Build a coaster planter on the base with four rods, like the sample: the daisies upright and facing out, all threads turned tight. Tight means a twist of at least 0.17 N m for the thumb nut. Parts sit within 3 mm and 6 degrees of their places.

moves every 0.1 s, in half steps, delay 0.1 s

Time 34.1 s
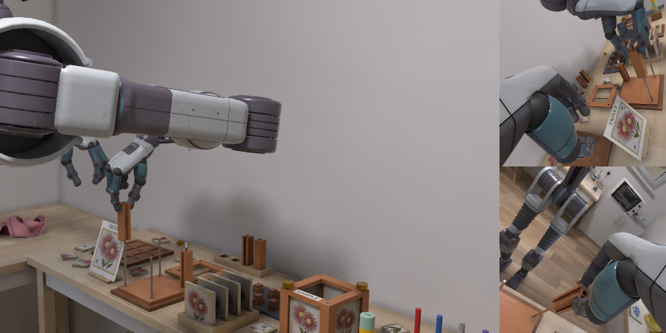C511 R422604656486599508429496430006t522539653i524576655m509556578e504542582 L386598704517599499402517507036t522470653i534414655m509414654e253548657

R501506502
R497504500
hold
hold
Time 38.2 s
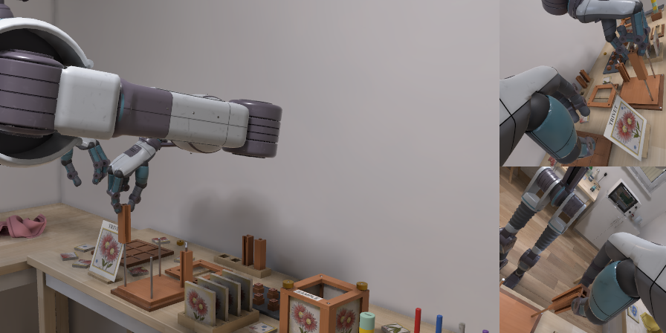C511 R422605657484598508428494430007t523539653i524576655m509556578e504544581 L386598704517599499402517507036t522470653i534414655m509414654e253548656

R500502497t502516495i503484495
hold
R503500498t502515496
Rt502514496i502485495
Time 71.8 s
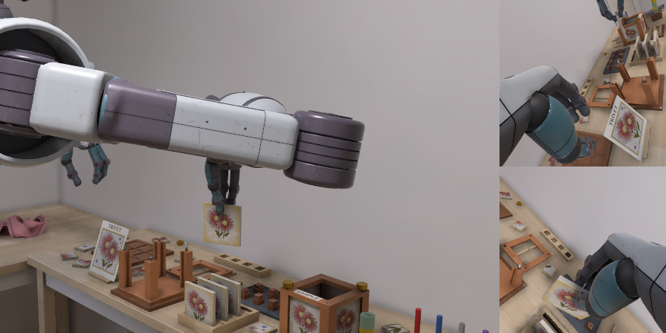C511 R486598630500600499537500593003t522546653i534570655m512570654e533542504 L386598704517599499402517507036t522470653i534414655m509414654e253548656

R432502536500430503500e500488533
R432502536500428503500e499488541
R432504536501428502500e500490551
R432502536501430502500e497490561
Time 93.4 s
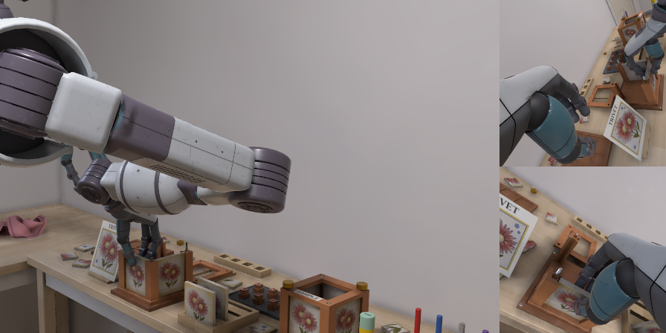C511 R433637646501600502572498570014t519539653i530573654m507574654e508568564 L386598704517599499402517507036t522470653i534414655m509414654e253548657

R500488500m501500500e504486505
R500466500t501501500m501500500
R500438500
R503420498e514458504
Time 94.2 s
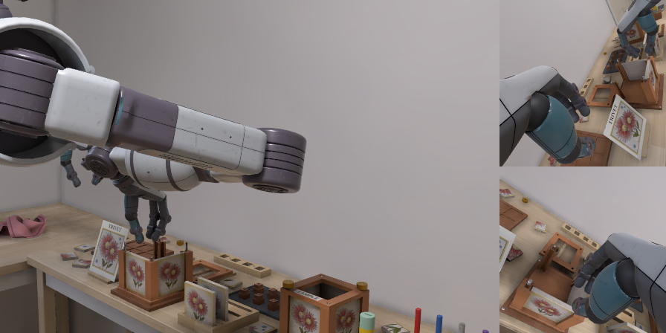C511 R442620640501600502571498570017t521539653i533576654m509577654e516557558 L386599704517599498402517507036t522470653i534414655m509414654e253548656

R608504420497498502500e556470361
R603508421e547470356
R598514428e532474363
R587526436e520482377
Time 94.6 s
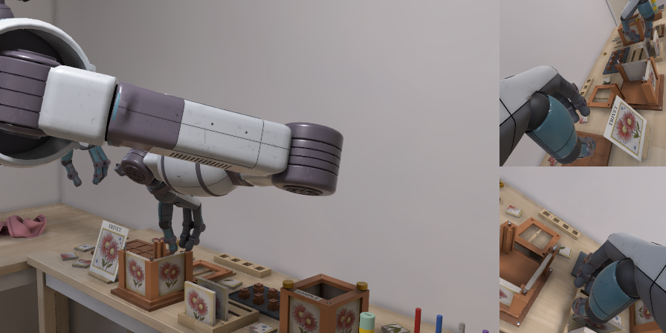C511 R462621625500600501570500571017t521539653i533576654m509577654e528551529 L386598704517599499402517507036t522470653i534414655m509414654e253548656

R575542443497500500500e510494393
R566552451e503504411
R550552466500500500500e499510434
R528554478e496518462
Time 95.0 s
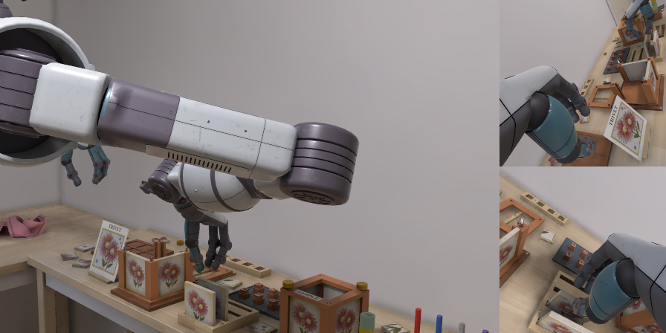C511 R480630612500600499570501571017t521539653i533576654m509577654e531549506 L386598704517599499402517507036t522470653i534414655m509414654e253548656

R513546490e496520485
R503540498e495518497
R500530500
hold
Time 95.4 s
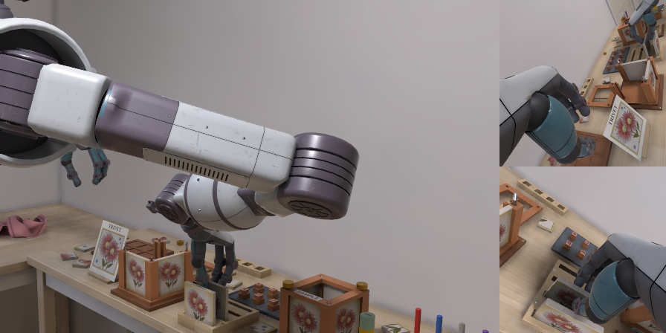C511 R483639609499600499570501571017t521539653i533576654m509577654e530553501 L386598704517599498402517507036t522470653i534414655m509414654e253548656

R500504500
hold
hold
Rt500503500i500497500m500497500
Rt500505500i500496500m500495500
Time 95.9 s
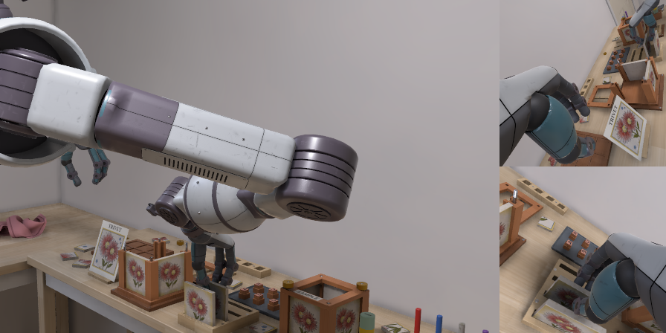C511 R483640610500600500570500571017t521539653i533576654m509577654e530554501 L386598704517599499402517507036t522470653i534414655m509414654e253548657

Ri500495500m500495500
Rt500505500i500495500m500495500
Rt500504500i500495500m500495500
Rt500501500i500499500m500499500
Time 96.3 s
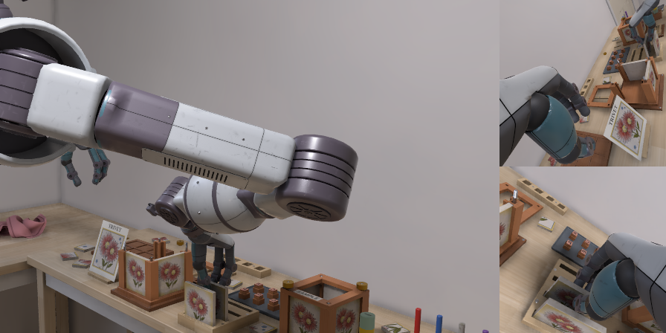C511 R483640610500600500570500571008t521543653i533572655m509572655e530553501 L386598704517599499402517507036t522470653i534414655m509414654e253548657

Rt501513496i499495498m499495497
Rt503526489i498489495m499489493
Rt505535484i497484493m498484491
Ri497484493
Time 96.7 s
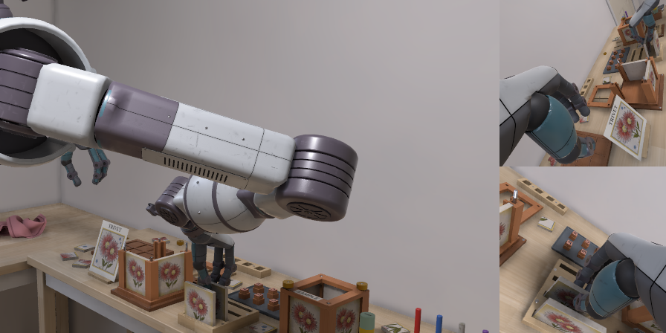C511 R483640610500600500570500571004t521546653i533570654m509570654e530554501 L386598704517599499402517507036t522470653i534414655m509414654e253548657

R500486500t504533485i497483493m498483492
R500464500
R500438500e509466498
R499414498e512452499
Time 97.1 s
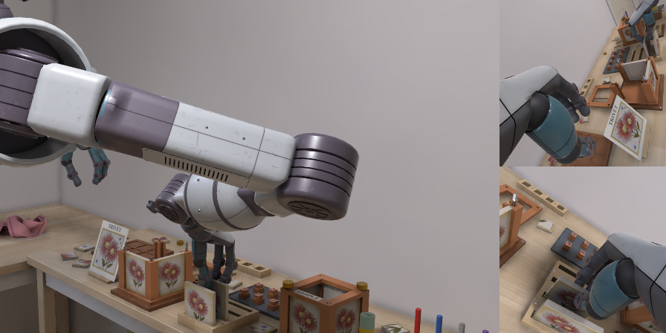C511 R483637610500600500570500571003t521546653i533570654m507570654e530552500 L386598704517599499402517507036t522470653i534414655m509414654e253548657

R497400500e512446499
R498396501e509444498
R498398504497496500500e509440498
R496398508497488500500e508436497
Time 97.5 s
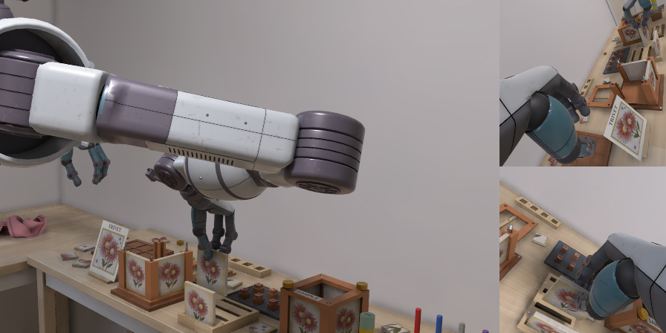C511 R483617610500600500570500571003t521546653i533570654m507570654e532542499 L386598704517599499402517507036t522470653i534414655m509414654e253548656

R491412517500470500500e507440492
R482436532500448500500e506450488
R478464543498432501500e504462492
R477480549500426500500e500468497
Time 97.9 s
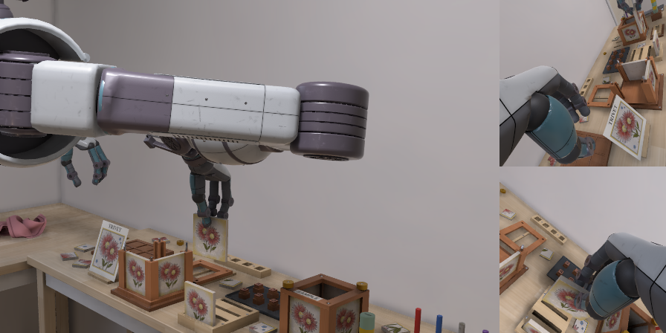C511 R480600613500600499553500585003t521546653i533570654m507570654e534530498 L386599704517599498402517507036t522470653i534414655m509414654e253548657

R477498549501424502500e501476507
R477502549501424502500e502474522
R477504546500428503500e502472534
R479500545501432502500e499460547
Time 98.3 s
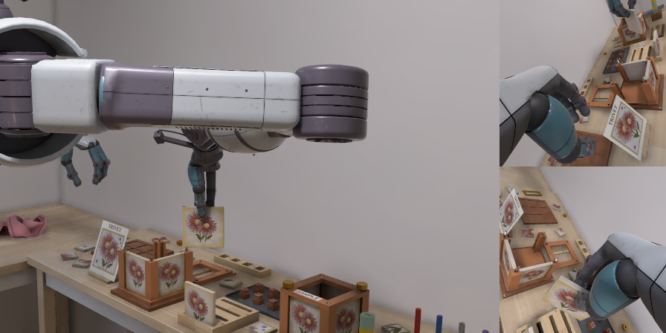C511 R475598623501600499501501600003t521546653i533570654m507570654e534523501 L386598704517599498402517507036t522470653i534414655m509414654e253548657

R481500543501434502500e498458555
R479502542501436502500e497478561
R479502542501438502500
R481502543498434501500e495542568
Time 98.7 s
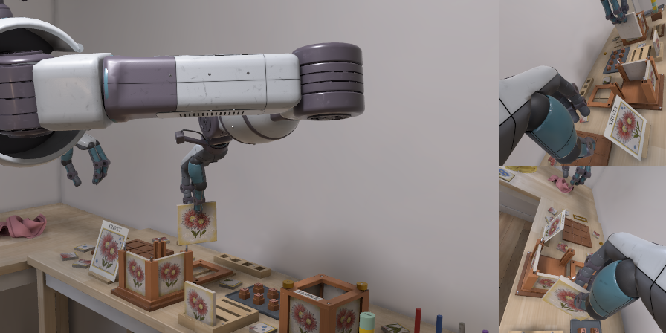C511 R471598631501600499459501591003t521546653i533570654m507570654e534516512 L386598704517599499402517507036t522470653i534414655m509414654e253548657

R479502547498430501500e491558579
R474502548500426503500e485556591
R474502548501426502500e477544600
R474500548500426500500e470536608
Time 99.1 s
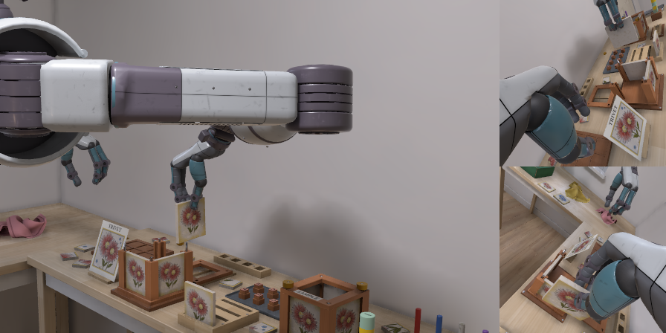C511 R466598642500600500416500555003t521546653i533570654m507570654e532526529 L386598704517599499402517507036t522470653i534414655m509414654e253548657

R474500548499426498500e462526614
R473504547499426498500e454520620
R474500548499426498500e446510619
R476502547499426498500e439506619
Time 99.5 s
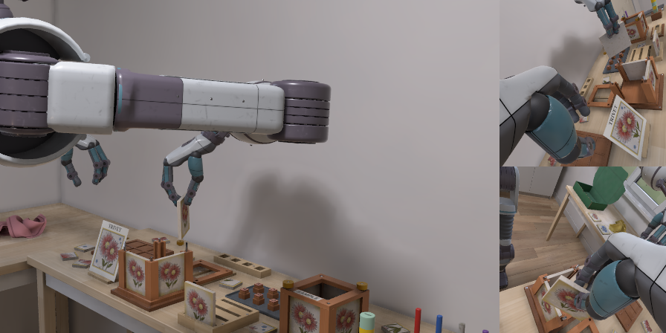C511 R461598652499600501400499503003t521547653i533570654m507570654e524532552 L386598704517599499402517507036t522470653i534414655m509414654e253548657

R476502547499424498500e432500617
R476504547499426496500e427496614
R477504546499430496500e424492603
R483518534499448496500e440498575
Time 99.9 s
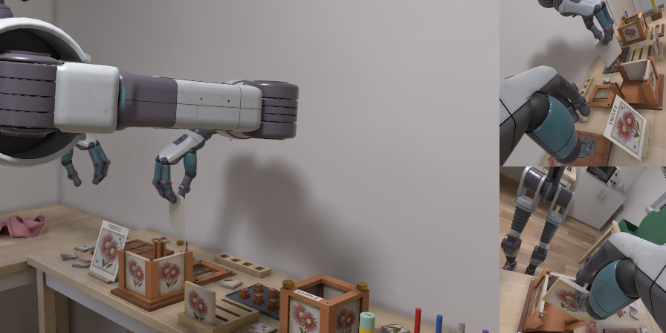C511 R455599662498600500413499450003t521547653i533570654m507570654e510533575 L386598704517599499402517507036t522470653i534414655m509414654e253548657

R491534517499470496500t503532485i497482492e462508543
R498530504499486496500
R503508500500496497500
hold
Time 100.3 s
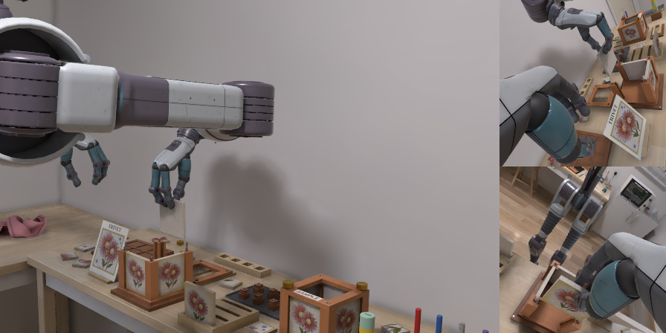C511 R452604666499600499429499429003t521546652i534570654m507570654e501535586 L386599704517599498402517507036t522470653i534414655m509414654e253548657

hold
hold
hold
R498510504496500498500
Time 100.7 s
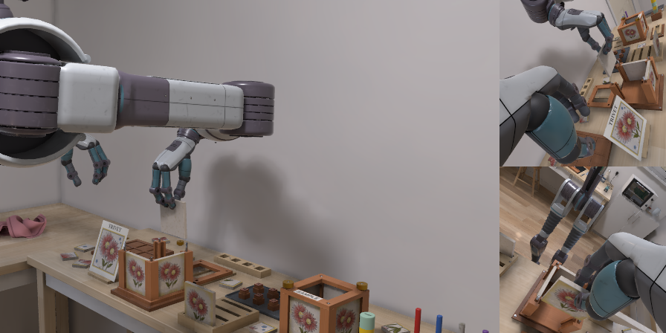C511 R453604666500600499430500429003t521546652i534569654m507570654e501535586 L386598704517599499402517507036t522470653i534414655m509414654e253548657

R497520505490502497500
R492526506490502497500
R494522505493500498500
R497518502496500498500
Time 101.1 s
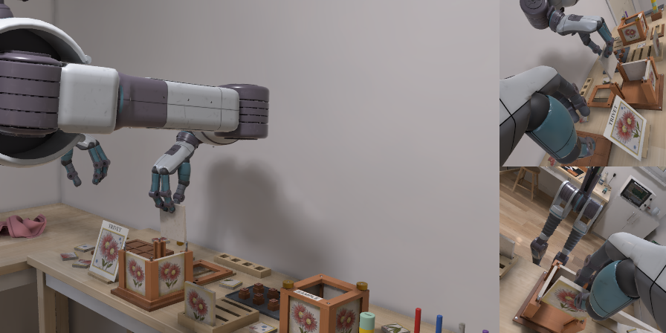C511 R452608667501600494429497429003t521546652i534569654m507570654e498537589 L386598704517599499402517507036t522470653i534414655m509414654e253548657

R498514501
R500512500
R498510501
R498508501
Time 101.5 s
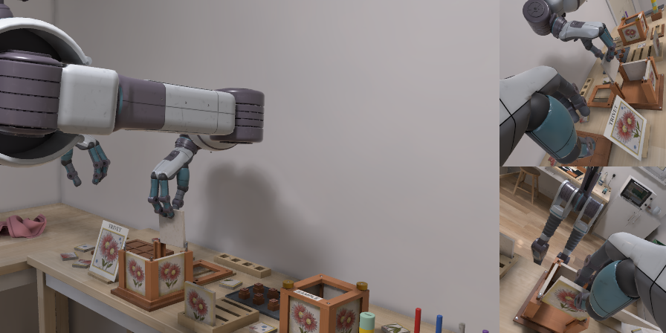C511 R452611667502600492429496430003t521546652i534569654m507570654e496539591 L386598704517599499402517507036t522470653i534414655m509414654e253548657

R498508501e498498501
R502508499501500502500e503500498
R505506496504500505500e508504491
R506504495505500506500
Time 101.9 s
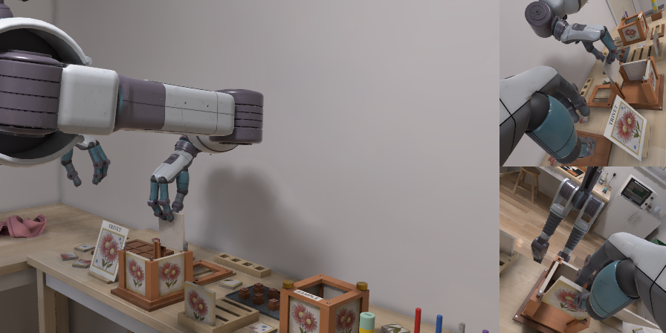C511 R452613668502600493429496430003t521546652i534569654m507570654e496540591 L386598704517599499402517507036t522470653i534414655m509414654e253548657

R505502493507500505500
hold
R502500499
hold
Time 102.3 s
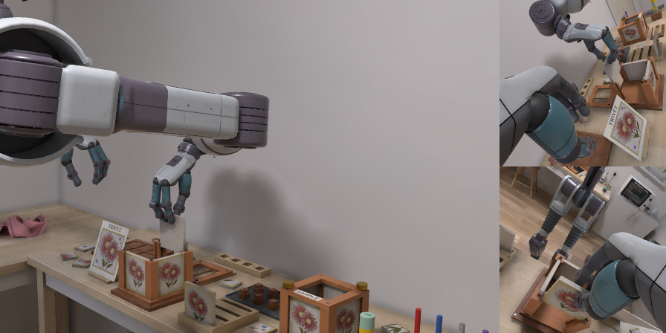C511 R453614667498600497429496429003t521546652i534569654m507570654e498541588 L386598704517599499402517507036t522470653i534414655m509414654e253548657

hold
R502508499500500503500
R503518498t504532486i496481492m500483491
R503530498501500502500
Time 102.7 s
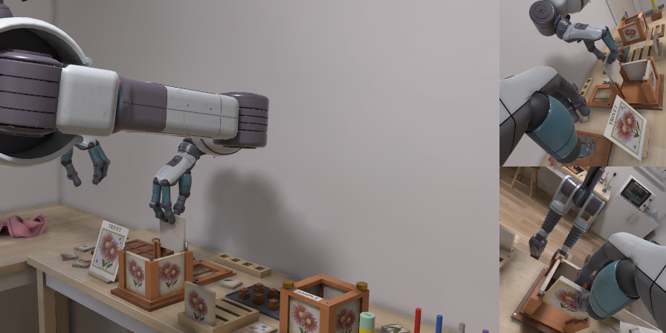C511 R453615667498600496429496429003t521546652i534569654m507570654e498541588 L386598704517599499402517507036t522470653i534414655m509414654e253548657

R503536500
R500542500e496518501
R500544500e494518502
R500542500e491520502
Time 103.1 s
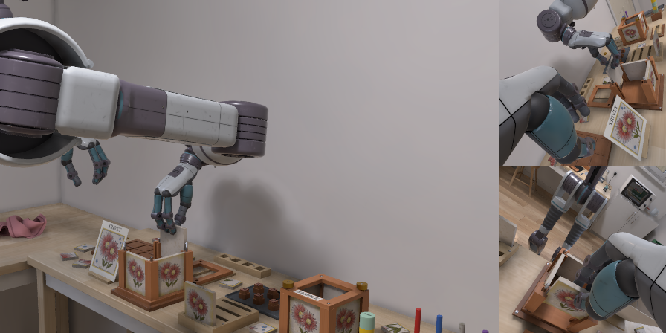C511 R453623667496600497429495429003t521546653i535569654m509570654e497546588 L386598704517599499402517507036t522470653i534414655m509414654e253548657

R500542500e491520502
R500540500e491522502
R500538500e490532497
R501526502e491532495
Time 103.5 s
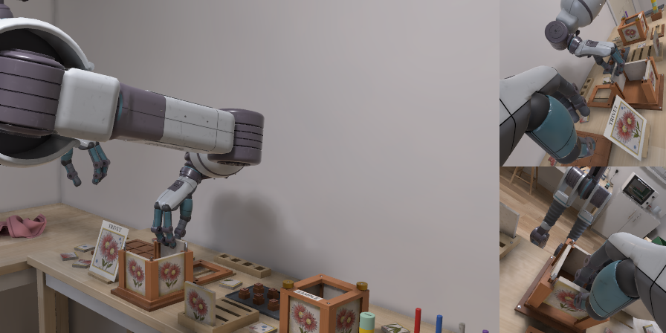C511 R453632666497600497429495429003t521546653i535569654m509570654e495551588 L386598704517599499402517507036t522470653i534414655m509414654e253548657

R500518500e493526495
Re498514497
R500502500
hold
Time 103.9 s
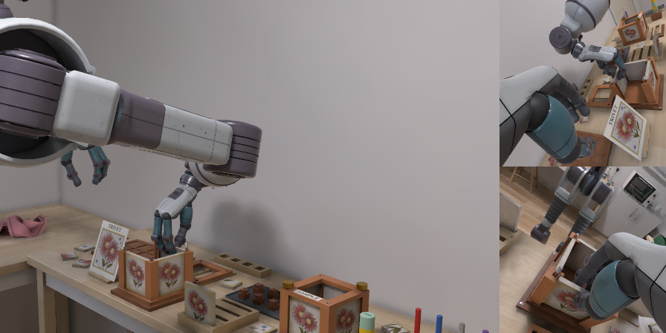C511 R453637667497600497429495429003t521546653i535569654m509570654e494556588 L386598704517599499402517507036t522470653i534414655m509414654e253548657

hold
hold
R499498498500504500500
R499498498499506498500
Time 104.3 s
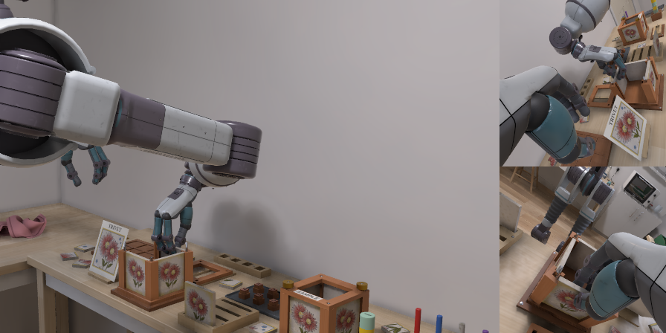C511 R453637667497600497429496429003t521546653i535569654m509570654e494556588 L386598704517599499402517507036t522470653i534414655m509414654e253548656

R502498499499506498500t505533486i495481491
R500498500
hold
hold
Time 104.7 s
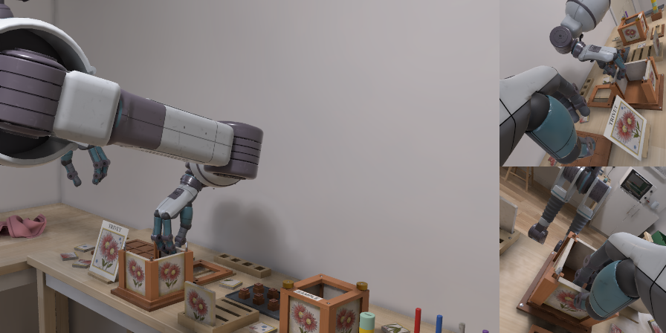C511 R453637667497600497427496432003t521546653i535568654m509570654e495557587 L386598704517599499402517507036t522470653i534414655m509414654e253548657

R502498499500498500500
R502500499500496500500
hold
hold
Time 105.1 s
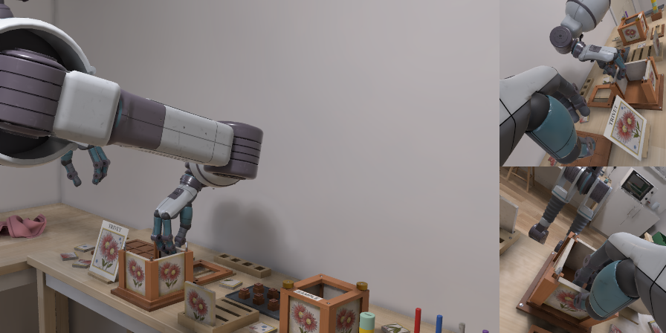C511 R453637666497600497428496431003t521546653i535568654m509570654e494557587 L386598704517599499402517507036t522470653i534414655m509414654e253548656

R500498500
hold
hold
R500498500500502500500
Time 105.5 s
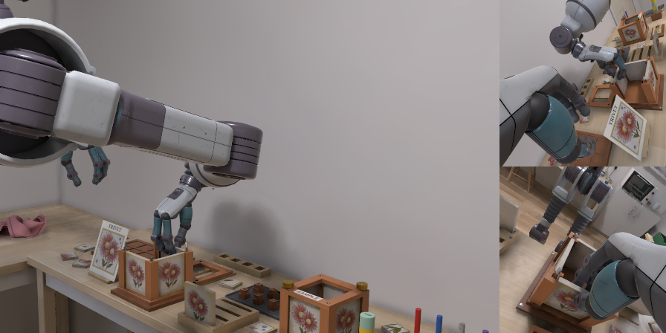C511 R453637666497600497428496431003t521546653i535568654m509570654e494557587 L386598704517599499402517507036t522470653i534414655m509414654e253548657

R500498500499504498500
hold
hold
hold
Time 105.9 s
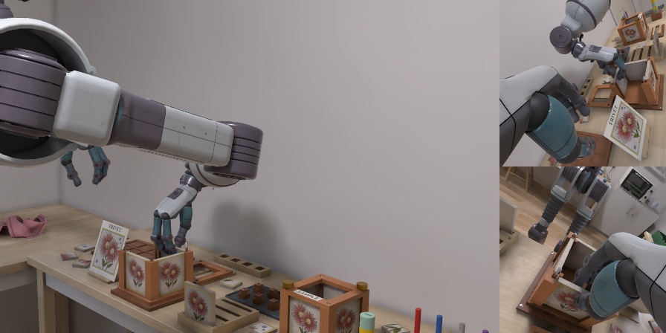C511 R453637666498600496427496432003t521546653i535568654m509570654e494557587 L386598704517599499402517507036t522470653i534414655m509414654e253548656

Rt506534485i494480491
hold
R500498500500498500500
hold
hold
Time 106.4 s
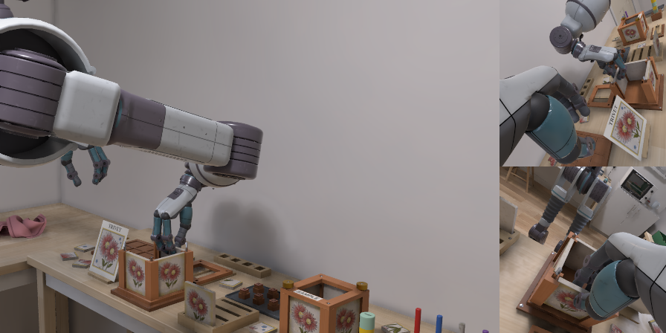C511 R453637666498600497427496432003t521546653i535568654m509570654e494557587 L386598704517599499402517507036t522470653i534414655m509414654e253548656

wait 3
R500500500t503518494i496490496m499492496
Rt500499500i500499500m500499500
Ri500501500m500501500
hold
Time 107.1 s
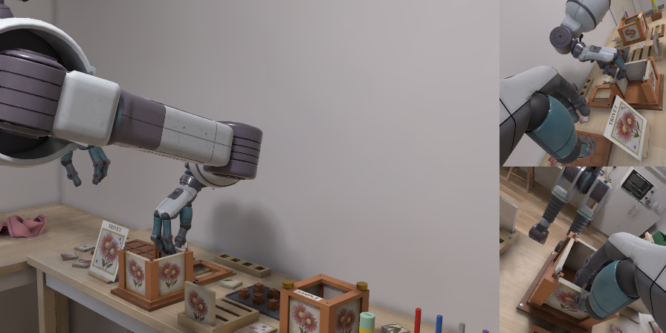C511 R453637666498600496427496432006t521544653i535569655m509570655e494557587 L386598704517599499402517507036t522470653i534414655m509414654e253548656

Rt500500499i500501500m500501500
Rm500501500
Rt500496499i500505499m500505499
Rt500495500i500507499m500506499
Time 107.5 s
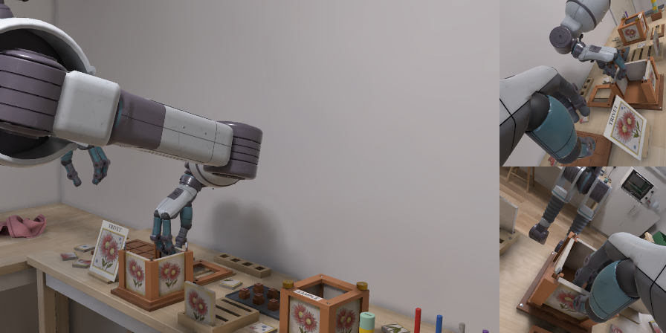C511 R453637666498600496427496432008t521542653i535571655m509572655e494557587 L386598704517599499402517507036t522470653i534414655m509414654e253548657

Ri499506500m500504500
Rt500499501
R500488500
R500468500
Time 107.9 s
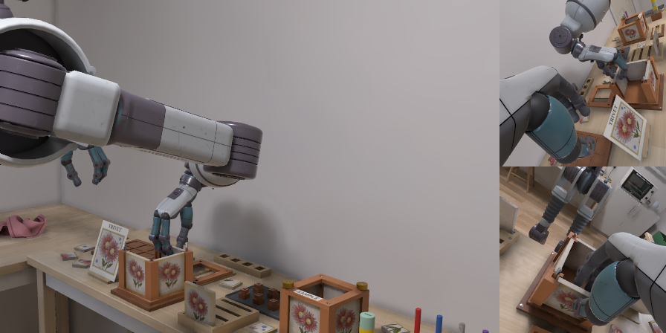C511 R453636666498600496427496432018t521538653i534577654m509577655e494557587 L386598704517599499402517507036t522470653i534414655m509414654e253548657

R502444499e515468496
R500426497e519458495
R509430475e536462474
R523456436500500500500e560478440
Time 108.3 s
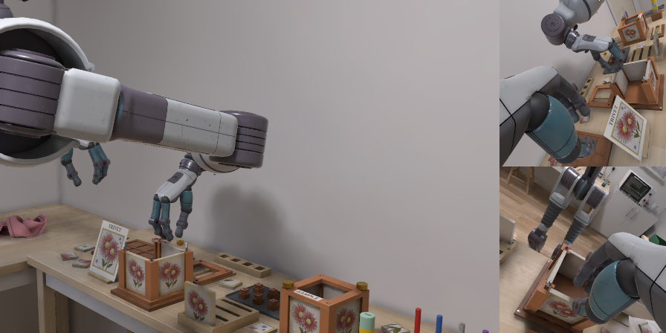C511 R453623666498600497427496432018t521539653i534577654m509577655e497551586 L386598704517599499402517507036t522470653i534414655m509414654e253548656

R537480402502498499500e576490412
R544494384e578494398
R543502380501498502500e571498393
R541504381500498500500e563498389
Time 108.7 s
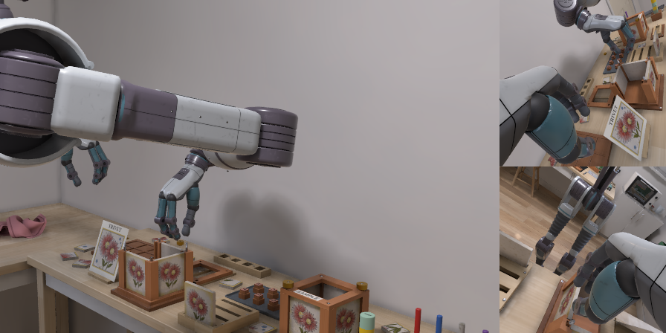C511 R461619645499600499428499431017t521539653i534577654m509577655e512547570 L386598704517599498402517507036t522470653i534414655m509414654e253548656

R541508384500498500500e554498391
R539512388500496500500e545500393
R537524395e536506403
R534536407e526510413
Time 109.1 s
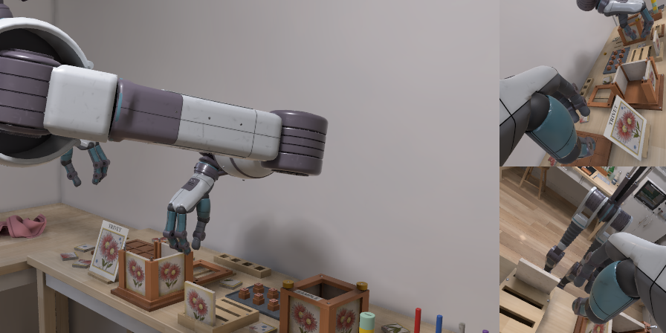C511 R469621621500600501429501429017t521539653i534577654m509577655e524546547 L386598704517599498402517507036t522470653i534414655m509414654e253548656

R529546421e517516425
R525548435e512518437
R517548451e505518455
R509548470e501520476
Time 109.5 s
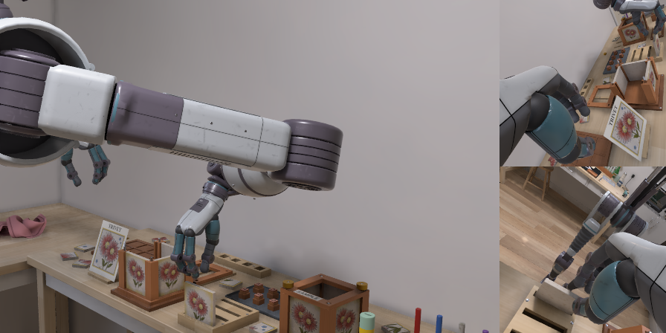C511 R475631605500600500429500429017t521539653i534577654m509577655e528549530 L386598704517599499402517507036t522470653i534414655m509414654e253548656

R506542488
R502538496
R500526500
hold
